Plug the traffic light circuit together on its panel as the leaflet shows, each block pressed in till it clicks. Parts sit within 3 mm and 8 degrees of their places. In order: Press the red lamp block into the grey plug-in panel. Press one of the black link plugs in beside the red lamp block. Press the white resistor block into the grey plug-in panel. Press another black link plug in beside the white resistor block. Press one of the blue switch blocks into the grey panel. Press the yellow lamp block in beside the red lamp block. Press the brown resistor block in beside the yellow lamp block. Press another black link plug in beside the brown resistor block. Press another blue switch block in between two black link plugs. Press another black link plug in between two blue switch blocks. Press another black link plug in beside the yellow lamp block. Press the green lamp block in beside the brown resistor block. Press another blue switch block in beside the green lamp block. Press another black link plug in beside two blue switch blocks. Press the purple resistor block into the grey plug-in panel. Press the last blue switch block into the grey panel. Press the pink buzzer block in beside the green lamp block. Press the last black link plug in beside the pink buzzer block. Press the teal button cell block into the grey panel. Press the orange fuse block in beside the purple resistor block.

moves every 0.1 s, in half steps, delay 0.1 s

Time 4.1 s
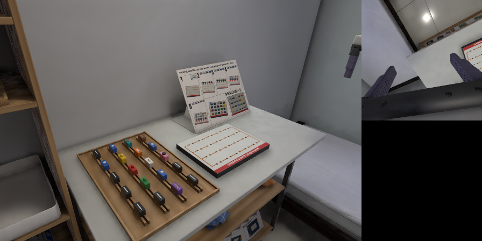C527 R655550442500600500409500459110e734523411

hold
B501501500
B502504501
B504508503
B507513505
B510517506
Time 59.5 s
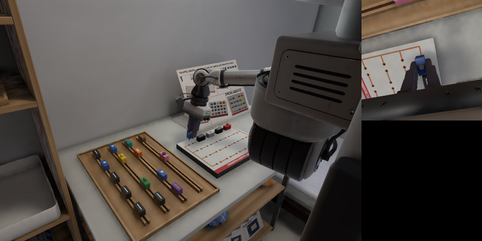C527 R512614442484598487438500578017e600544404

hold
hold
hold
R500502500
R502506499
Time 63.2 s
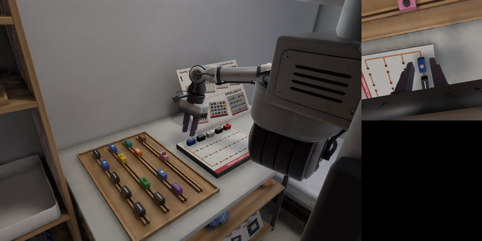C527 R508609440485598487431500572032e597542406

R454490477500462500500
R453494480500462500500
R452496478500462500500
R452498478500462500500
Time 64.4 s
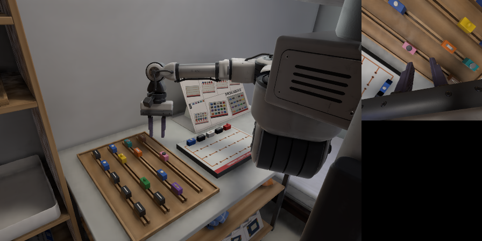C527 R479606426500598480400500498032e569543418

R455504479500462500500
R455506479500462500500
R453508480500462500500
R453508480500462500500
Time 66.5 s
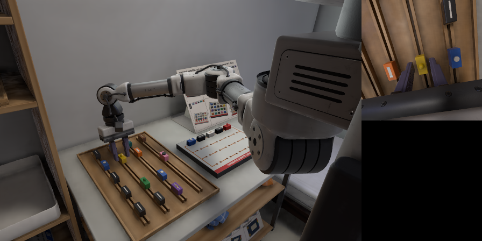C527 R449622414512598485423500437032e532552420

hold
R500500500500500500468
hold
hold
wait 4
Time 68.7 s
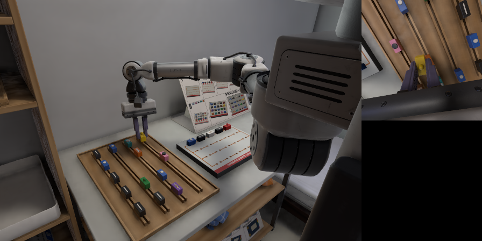C527 R469604423508598482409500459017e555542421

R591492544500540500500
R591492544500540500500
R593492543500540500500
R592494541499538498500
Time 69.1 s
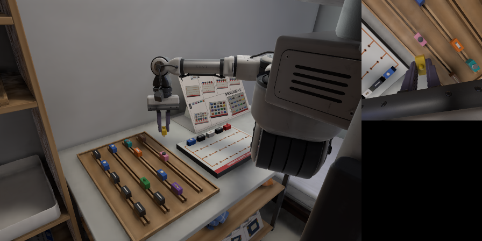C527 R488602432502598481401499487017e574541417

R593496543499538498500
R591498544500540500500
R593500543500540500500
R593500543500540500500
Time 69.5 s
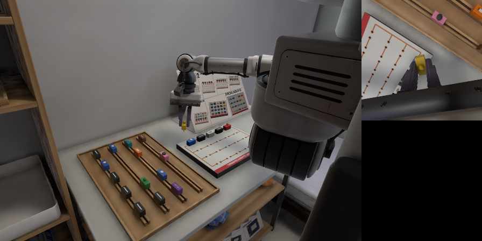C527 R507601441497598480401500515017e590540410

R593502543499538498500
R591504544499538498500
R591506546500540500500
R593506545500540500500
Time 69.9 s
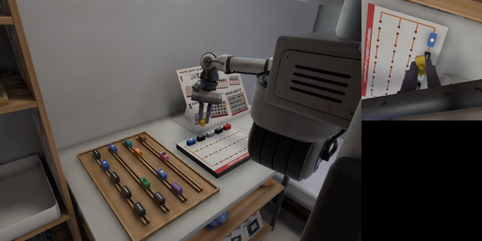C527 R526601449492598482409500541017e601540403

R593506543500540500500
R593506543500538500500
R593512545500536500500
R591520544499534498500
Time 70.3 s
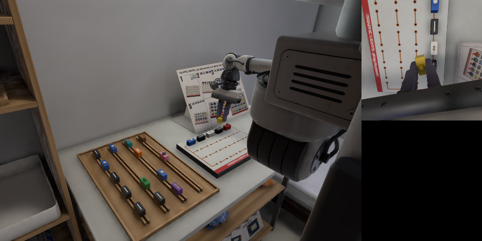C527 R545603459486598485424500565017e609541396

R573540534501524498500
R552558523501514498500
R526558512
R510546506
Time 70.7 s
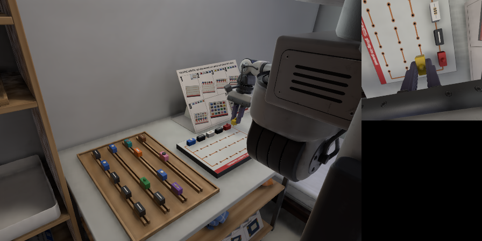C527 R560608465485598487437500577017e613545393

R501524502
hold
hold
hold
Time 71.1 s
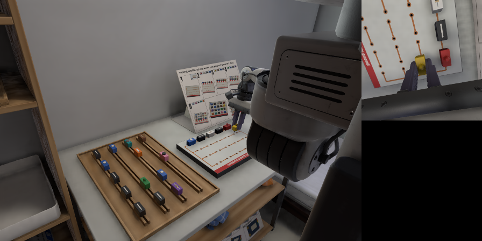C527 R562616467485598488438500578017e612548394

R500502500
R500508500
R500512500
R500512500
R500512500
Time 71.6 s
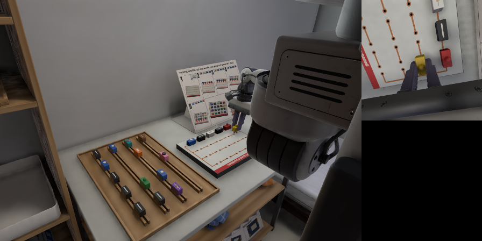C527 R562617467485598487438500578017e612549394

R500512500
R500512500
R500514500
R500512500
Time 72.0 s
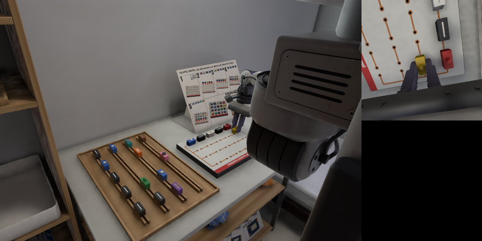C527 R562620467485598488438500578017e612550394

R500512500
R500512500
hold
hold
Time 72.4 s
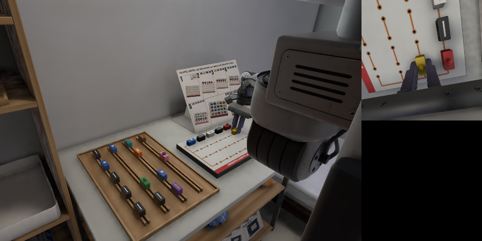C527 R562621467485598488438500578017e612551394

R501502502
hold
hold
hold
R500500500
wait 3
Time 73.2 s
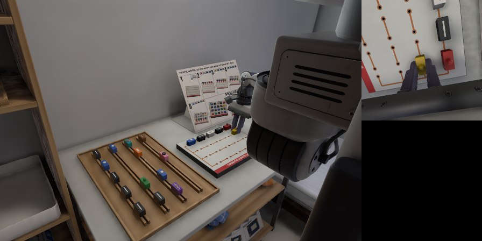C527 R562621467485598488438500578017e612551394

R500500500500500500515
hold
hold
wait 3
R500498500
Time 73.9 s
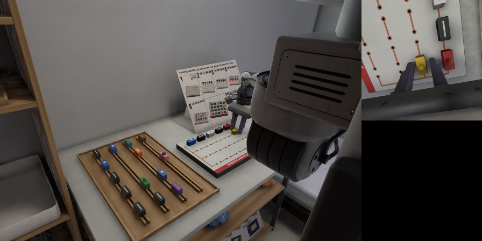C527 R562621467485598488438500578032e612551394

R500482500
R498460499
R482442496500496500500
R465436495500492500500
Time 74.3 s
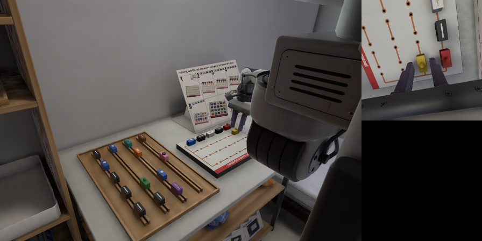C527 R562616467485598488438500578032e612549394

R444450490500480500500
R432468487500470500500
R425486485498464501500
R426492487498464501500
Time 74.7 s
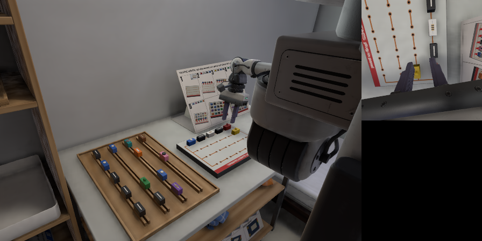C527 R550607464487598486426500567032e609544397

R426494487500464500500
R426496487500462500500
R426496487501462502500
R428498486501462502500
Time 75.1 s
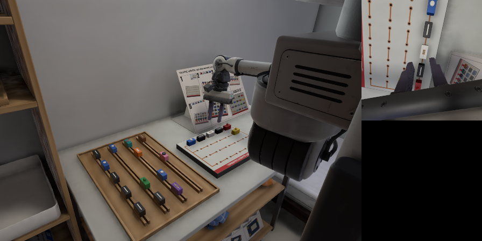C527 R535606462491598482411500545032e601543403

R428498486500464500500
R426500487500464500500
R427500489500462500500
R428500488500462500500
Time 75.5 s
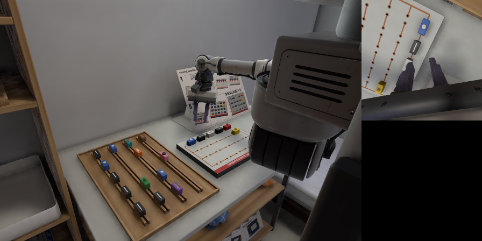C527 R521605459495598481403500524032e591544410

R428502488500464500500
R428504486500464500500
R426504487500462500500
R427504489500462500500
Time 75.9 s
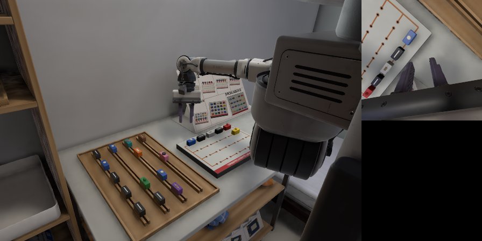C527 R505606456501598480400500494032e580544415

R428506488500464500500
R428508488500464500500
R428510488500462500500
R427510489501462502500
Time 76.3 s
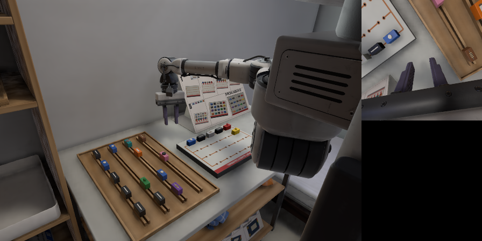C527 R490607454507598481405500467032e566545419

R427510489501464502500
R427510489502464499500
R420514487502468499500
R411520485500474500500
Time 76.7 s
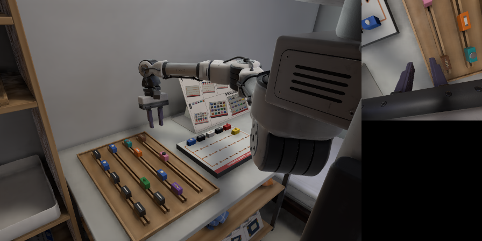C527 R474609452511598483417500444032e551546421

R428530488500486500500
R457536493
R483526498
R494510500501500502500
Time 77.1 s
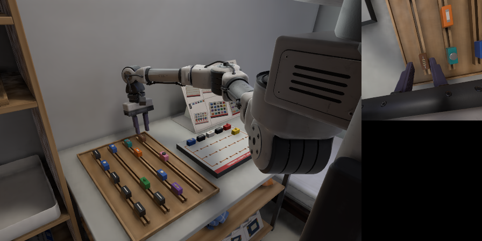C527 R462615450513598484422500437032e537550421

hold
hold
R500514500500498500500
R499526498
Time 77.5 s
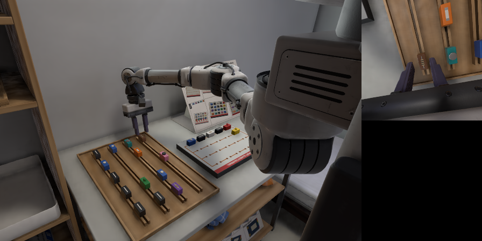C527 R461616450512598484423500437032e536550420

R499532498500498500500
R500526500
R500518500
R498510501
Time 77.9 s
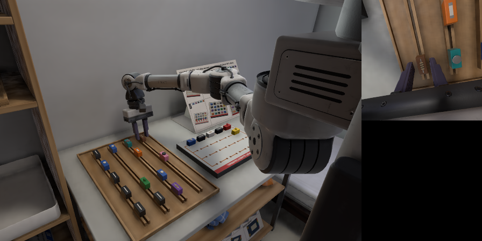C527 R461622450513598485423500436032e536553420

hold
R500502500
hold
R500500500500500500468
R500500500
hold
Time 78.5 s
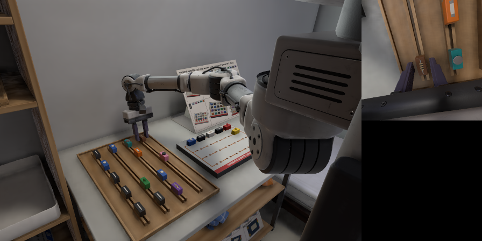C527 R461622450512598485423500436032e535554420

hold
hold
hold
R500488500
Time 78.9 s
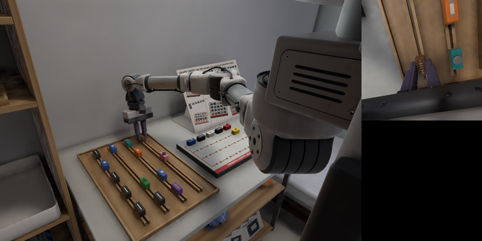C527 R461623450512598485423500436017e535554420

R500466500
R507442502500504500500
R521424502500510500500
R540428504500518500500
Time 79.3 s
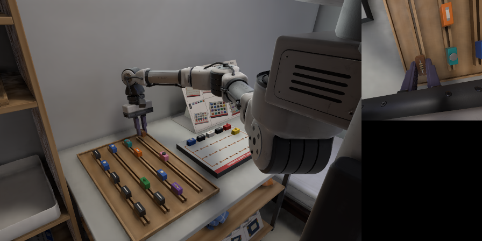C527 R462614450512598485422500437017e536550420

R557446503500528500500
R568468504500536500500
R570482506498538501500
R572490507498538499500
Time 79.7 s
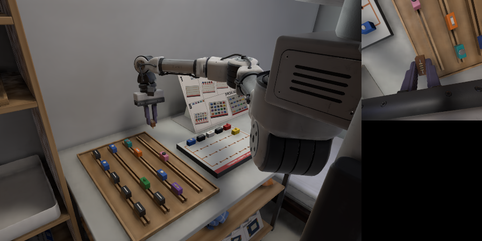C527 R474604450508598483411500455017e549544421

R572492507498538499500
R572490505500538500500
R572492505500538500500
R572492507500538500500
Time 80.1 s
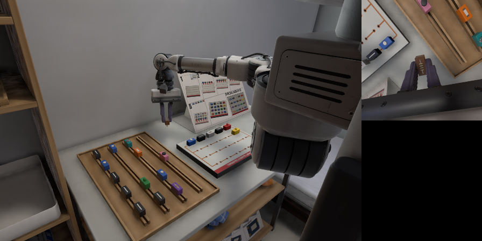C527 R489603452504598481402500480017e564543419

R572494507500538500500
R572494507500538500500
R572496507498538501500
R572498507498538501500
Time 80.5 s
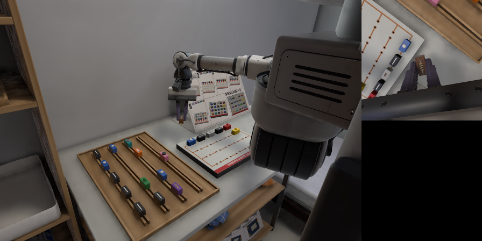C527 R504601453498598481400500508017e579542415

R572500507499538498500
R572500505499536498500
R572502507500536500500
R572504507500538500500
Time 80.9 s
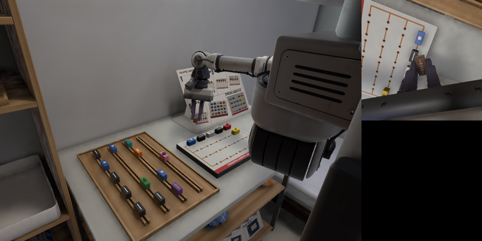C527 R519601455493598481406500534017e592542409

R572504507500538500500
R572504507500538500500
R572506507500538500500
R573510509500538500500
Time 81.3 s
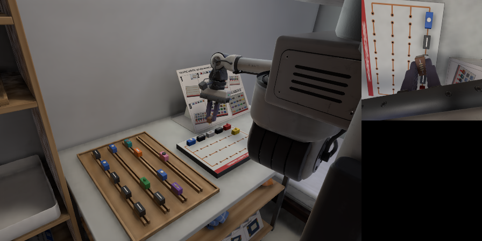C527 R534602456488598484419500558017e603542402

R575514509500538500500
R569530508500532500500
R555552506500522500500
R536560503500512500500
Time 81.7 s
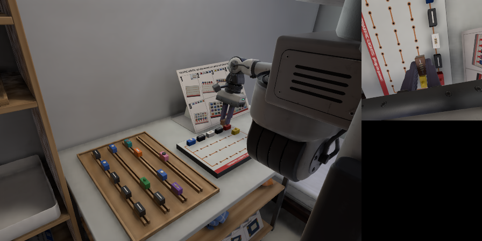C527 R548607458485598487435500576017e612543394

R517552502
R504532501
R500514500
hold
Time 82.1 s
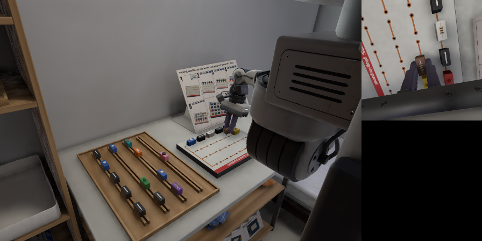C527 R552616458484598488438500578017e614548392

R500500500
hold
R500502500
R500508500
R500512500
R500512500
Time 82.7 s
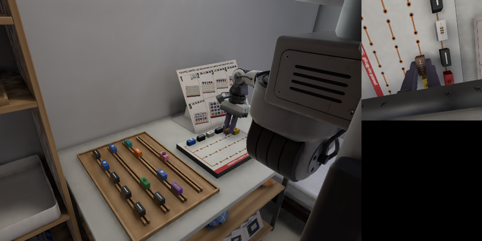C527 R552616458484598488438500578017e614549392

R500512500
R500512500
R500512500
R500512500
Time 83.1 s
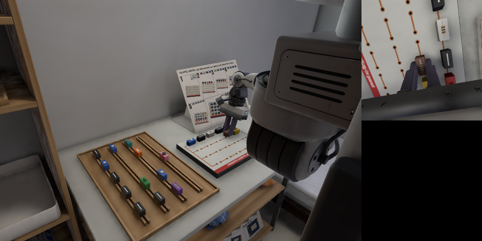C527 R552619458484598488438500578017e614550392

R500512500
R500512500
R500510500
hold
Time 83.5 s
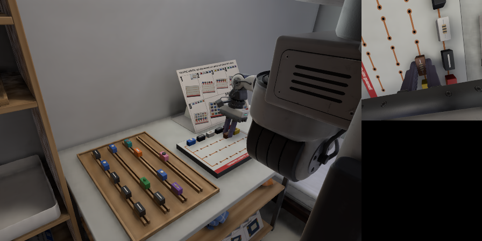C527 R552621458484598488438500578017e614551393

R500510500
hold
hold
R500502500
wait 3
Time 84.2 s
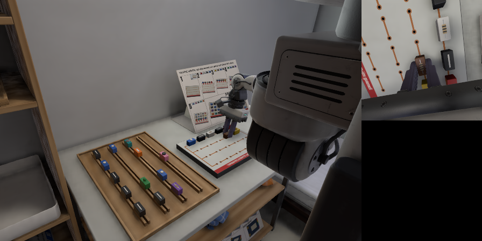C527 R552621458484598488438500578017e613551393

R500500500
hold
hold
hold
R500500500500500500515
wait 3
R500498500
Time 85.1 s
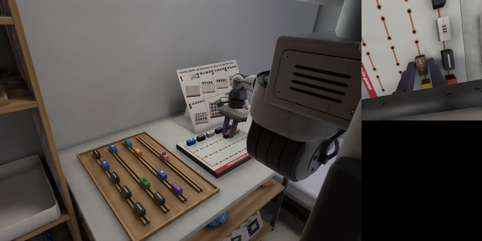C527 R552621458485598488438500578032e613551393

R499480498
R497458497
R490442486500496500500
R480436470500492500500
